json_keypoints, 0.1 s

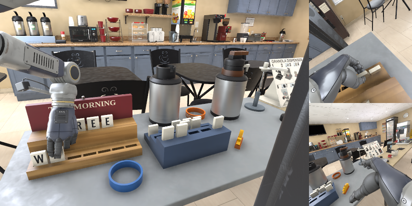R 298 -304 1049, 52 62 -58, 85 -45 28, 96, tips 15 -12 123, 21 106 124, 4 106 125, -13 107 122, -28 104 102. L 251 463 823, 9 26 -96, 85 48 21, 8, tips 15 -33 124, 24 -56 125, 7 -56 125, -10 -43 56, -22 -41 51. Base. Camera -141 107 1173, 91 14 -39, 16 -99 2
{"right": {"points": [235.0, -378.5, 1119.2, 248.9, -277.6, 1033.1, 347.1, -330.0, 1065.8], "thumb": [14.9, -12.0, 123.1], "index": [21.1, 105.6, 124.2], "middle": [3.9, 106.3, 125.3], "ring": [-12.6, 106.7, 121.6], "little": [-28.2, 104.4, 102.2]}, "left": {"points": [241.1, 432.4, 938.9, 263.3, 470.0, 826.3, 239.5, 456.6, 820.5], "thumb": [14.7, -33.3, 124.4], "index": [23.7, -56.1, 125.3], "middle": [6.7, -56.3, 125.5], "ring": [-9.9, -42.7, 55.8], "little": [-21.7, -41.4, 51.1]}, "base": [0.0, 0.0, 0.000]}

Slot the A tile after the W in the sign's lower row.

{"right": {"points": [235.4, -378.6, 1119.0, 249.3, -277.7, 1033.0, 347.5, -330.1, 1065.7]}, "left": {"points": [243.9, 435.0, 935.2, 261.2, 468.6, 820.8, 244.1, 458.9, 817.1], "thumb": [15.2, -44.5, 121.3], "index": [22.1, -49.7, 122.7], "middle": [6.0, -48.7, 121.8], "ring": [-10.0, -42.9, 55.4], "little": [-21.1, -40.6, 51.8]}, "base": [0.1, 0.0, 0.000]}
